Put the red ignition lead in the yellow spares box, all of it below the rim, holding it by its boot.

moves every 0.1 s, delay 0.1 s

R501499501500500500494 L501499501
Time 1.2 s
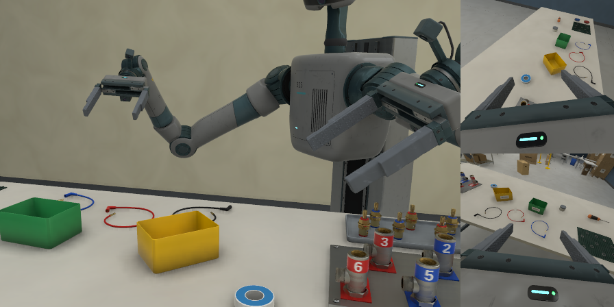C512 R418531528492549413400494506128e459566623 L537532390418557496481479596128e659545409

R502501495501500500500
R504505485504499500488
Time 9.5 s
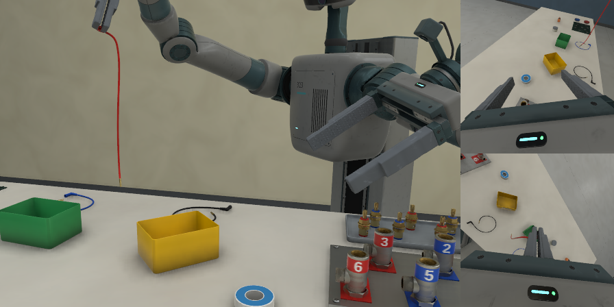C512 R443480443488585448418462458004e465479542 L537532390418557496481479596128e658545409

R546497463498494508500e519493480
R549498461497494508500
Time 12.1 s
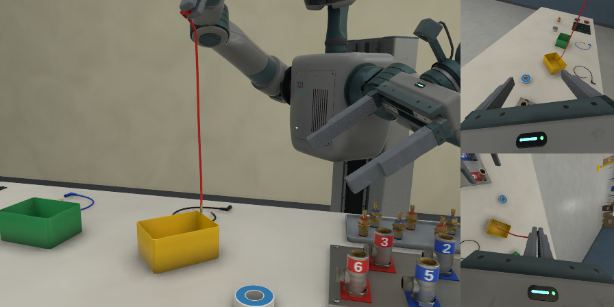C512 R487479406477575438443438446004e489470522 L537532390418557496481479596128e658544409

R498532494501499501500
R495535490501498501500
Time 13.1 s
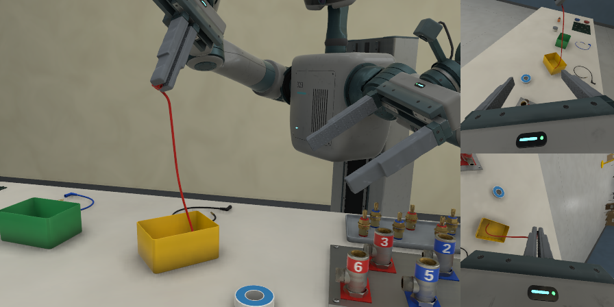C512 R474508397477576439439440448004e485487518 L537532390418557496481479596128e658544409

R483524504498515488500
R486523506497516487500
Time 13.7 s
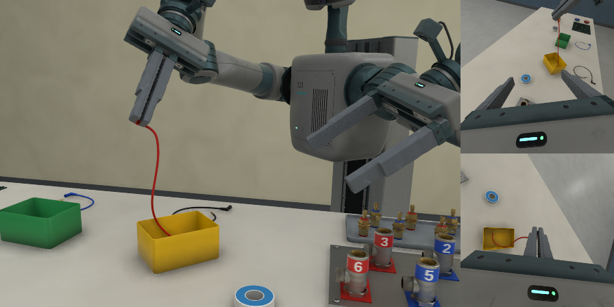C512 R467521399478578442415456473004e480496520 L537532390418557496481479596128e658545409

R495525512498518486500
R498526512498518486500
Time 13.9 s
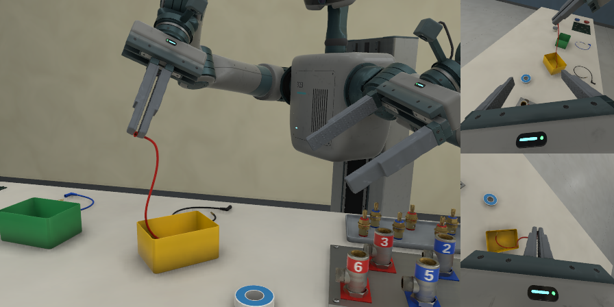C512 R466525400478579443410461480004e479498520 L537532390418557496481479596128e658545409

R499529513498518486500
R500533514499518487500
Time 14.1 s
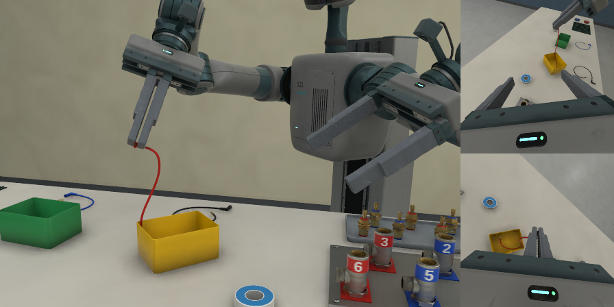C512 R465531403479580444405471494004e477504522 L537532390418557496481479596128e658544409

R502536514499517487500
R504538513500517487500
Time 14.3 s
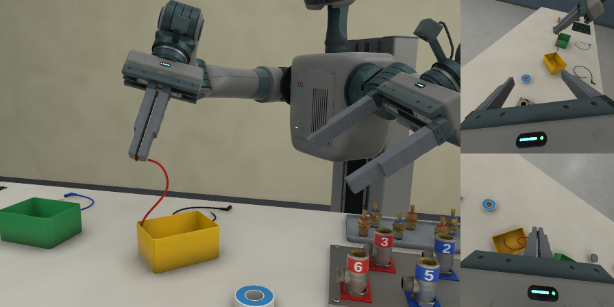C512 R465536405479581446403477502004e476506522 L537532390418557496481479596128e658544409

R505540512500518487500
R506539511501518487500
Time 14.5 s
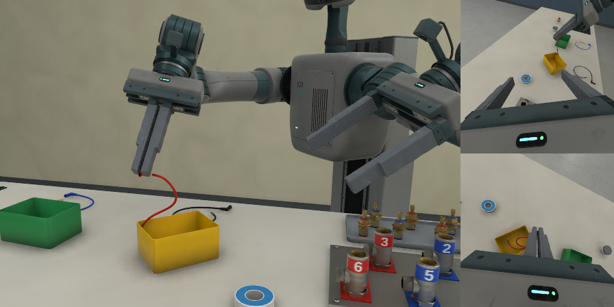C512 R466544407480583448402486515004e474513524 L537532390418557496481479596128e658544409

R507538508502518487500
R508534505502517488500
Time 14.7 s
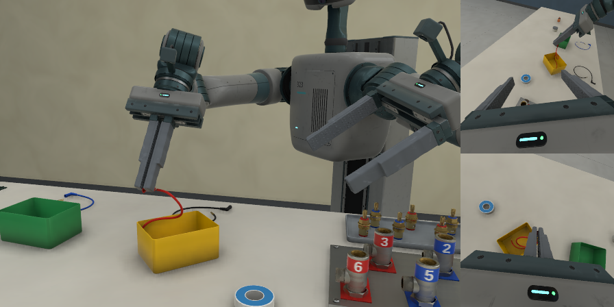C512 R467550408481585450403492523004e474515524 L537532390418557496481479596128e658544409

R509531502502514492500
R509528501502511496500
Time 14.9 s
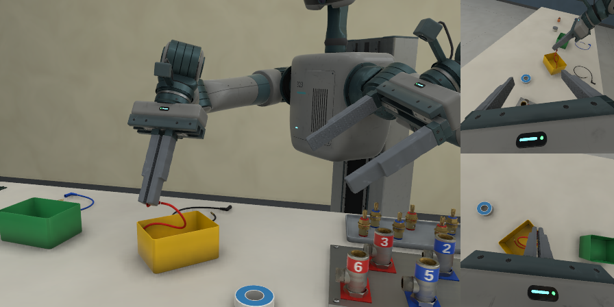C512 R468556409483587453406499533004e475518523 L537532390418557496481479596128e658544409

R510527500502508499500
R511527499501507500500
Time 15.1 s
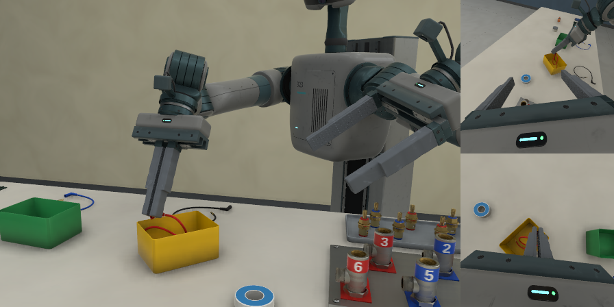C512 R470561408482588456408500539004e477521522 L537532390418557496481479596128e658544409

R511527499501506500500
R512527498501506499500
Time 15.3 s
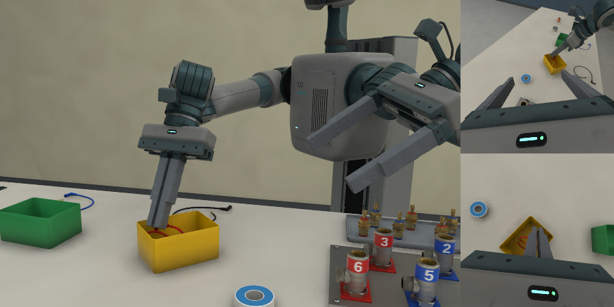C512 R471566408480588457410500543004e478523521 L537532390418557496481479596128e658544409

R511523498501505499500
R510519498500505499500
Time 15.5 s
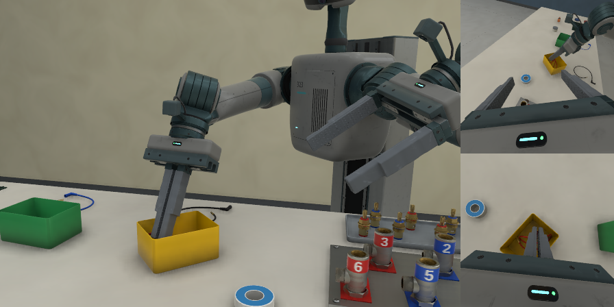C512 R473571407479588458411500546004e480526520 L537532390418557496481479596128e658544409

R506512500
hold
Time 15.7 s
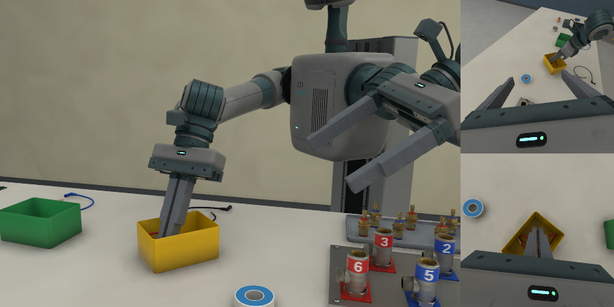C512 R475575407478589459413500548004e482528519 L537532390418557496481479596128e658544409

R501500501
hold
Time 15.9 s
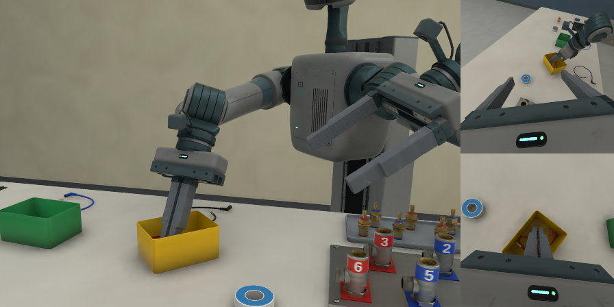C512 R475576407478589459413501549004e482529519 L537532390418557496481479596128e658544409

hold
hold
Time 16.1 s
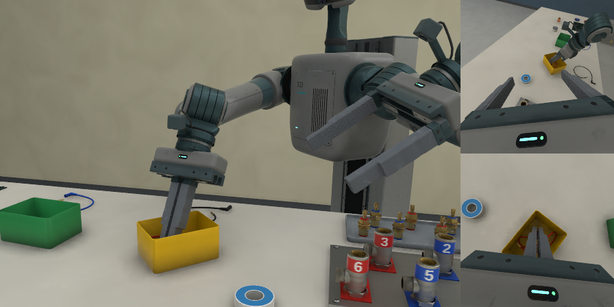C512 R475576407478589459413501549004e482529518 L537532390418557496481479596128e658544409

hold
R501499502500500500514
hold
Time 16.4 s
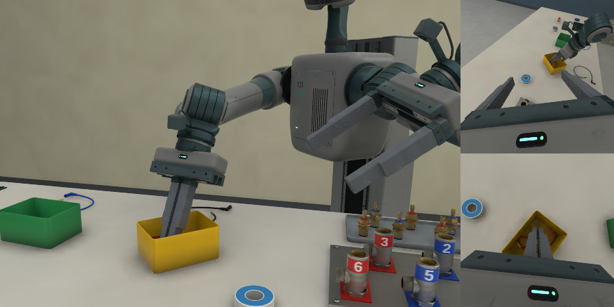C512 R475576407478589459413501549004e482529518 L537532390418557496481479596128e658544409

hold
hold
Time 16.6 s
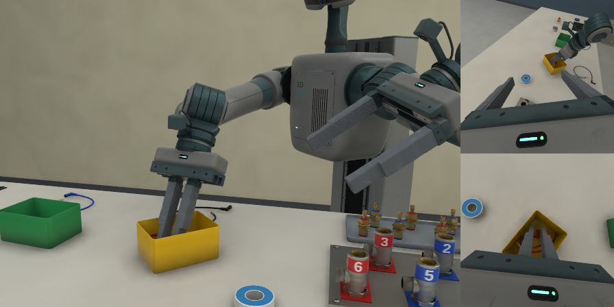C512 R475576407478589459413501549018e482529518 L537532390418557496481479596128e658544409

R500493501e505501495
R500484501e504495495
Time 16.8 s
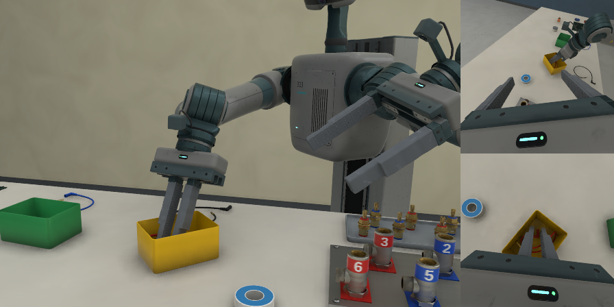C512 R475576407478589459413501549018e482529518 L537532390418557496481479596128e658544409

R501472501
R501461502
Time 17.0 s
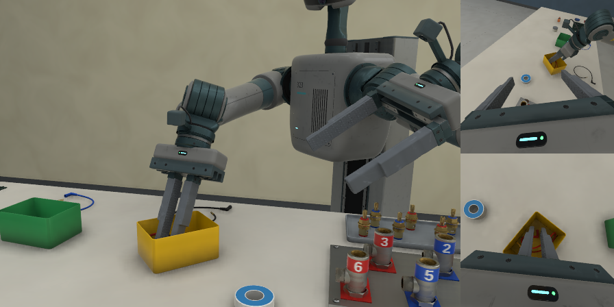C512 R475572407478589459413501549018e483527518 L537532390418557496481479596128e658545409

R502453503
R503449505
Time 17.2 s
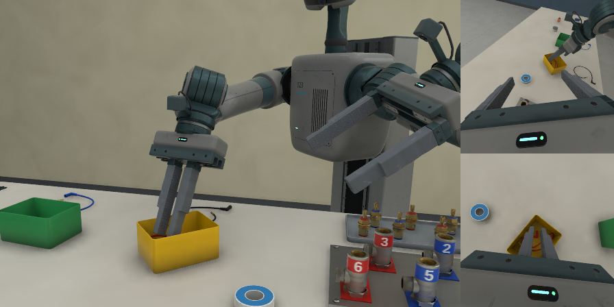C512 R475566407478589459413501549018e482525518 L537532390418557496481479596128e658545409

R505447508
R507445512
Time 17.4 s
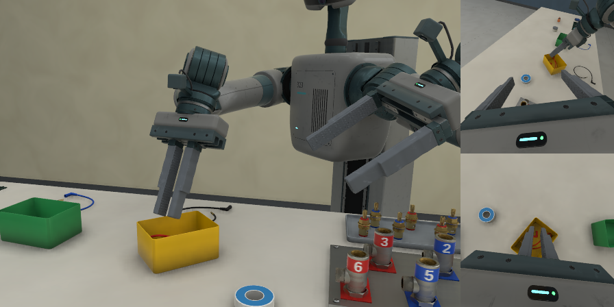C512 R476557407478589459413501549018e482520517 L537532390418557496481479596128e658545409

R508446515
R508448516e496466503
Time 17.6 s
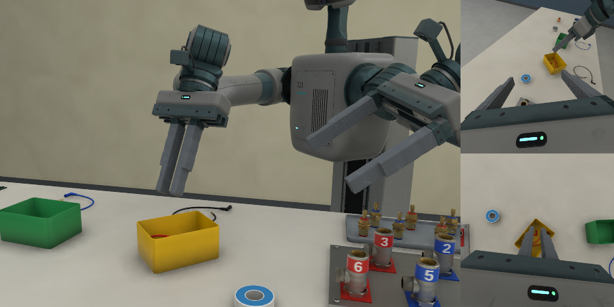C512 R477548409478589459413501549018e481515518 L537532390418557496481479596128e658545409

R507456514e497466503
R505467510
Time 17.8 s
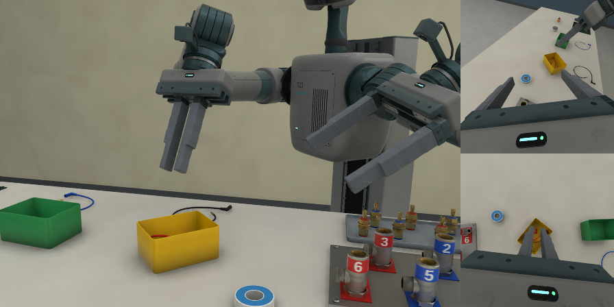C512 R478539412478589459413501549018e480509519 L537532390418557496481479596128e658545409

R504479507
hold
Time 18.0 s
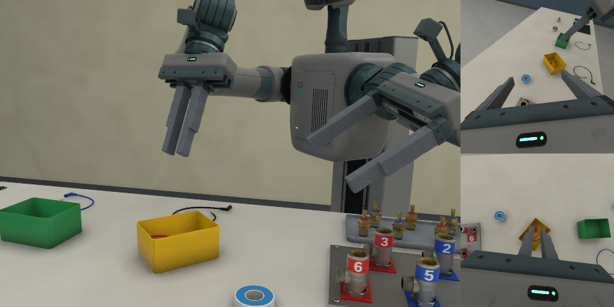C512 R479533413478589459413501549018e479503520 L537532390418557496481479596128e658544409

hold
hold
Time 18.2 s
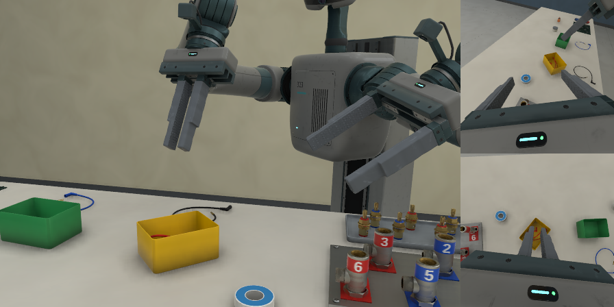C512 R479532414478589459413501549018e479502520 L537532390418557496481479596128e658544409

hold
hold
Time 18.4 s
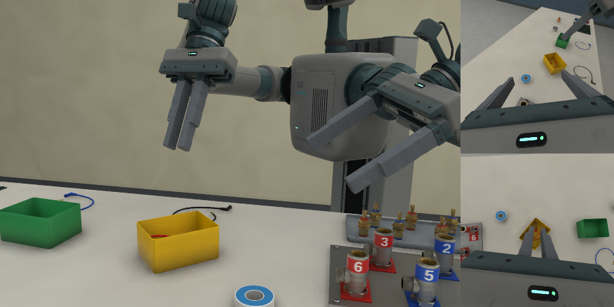C512 R479532414478589459413501549018e479502520 L537532390418557496481479596128e658544409

hold
hold
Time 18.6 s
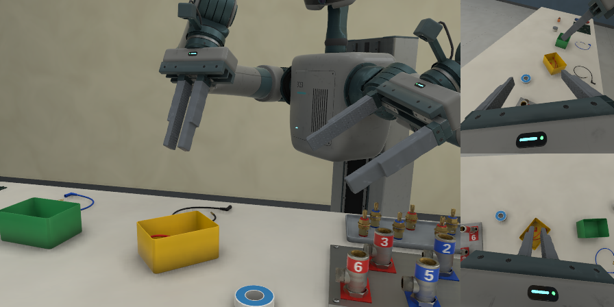C512 R479532414478589459413501549018e479502520 L537532390418557496481479596128e658544409

hold
hold
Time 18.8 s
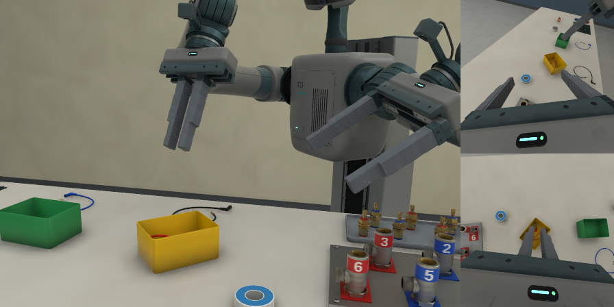C512 R479532414478589459413501549018e479502520 L537532390418557496481479596128e658544409

hold
hold
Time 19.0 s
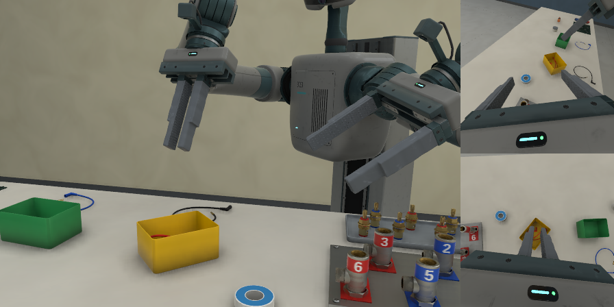C512 R479532414478589459413501549018e479502520 L537532390418557496481479596128e658544409

hold
hold
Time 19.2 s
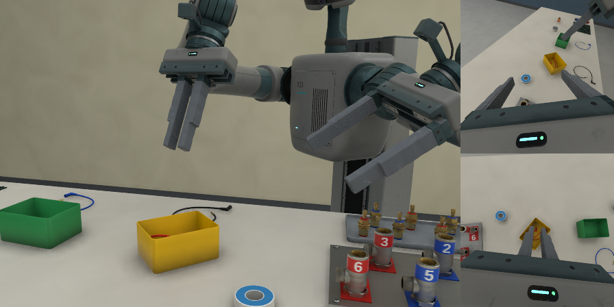C512 R479532414478589459413501549018e479502520 L537532390418557496481479596128e658544409

hold
hold
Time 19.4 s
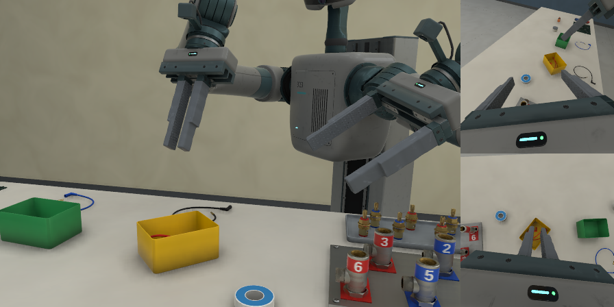C512 R479532414478589459413501549018e479502520 L537532390418557496481479596128e658544409

hold
hold
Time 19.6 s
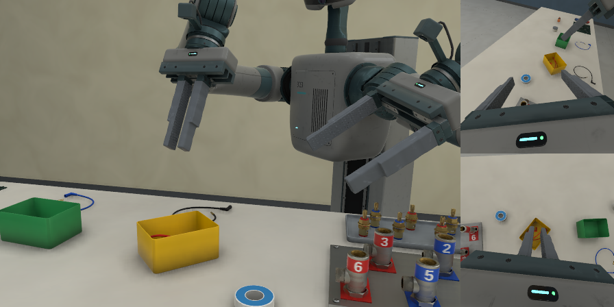C512 R479532414478589459413501549018e479502520 L537532390418557496481479596128e658544409

done
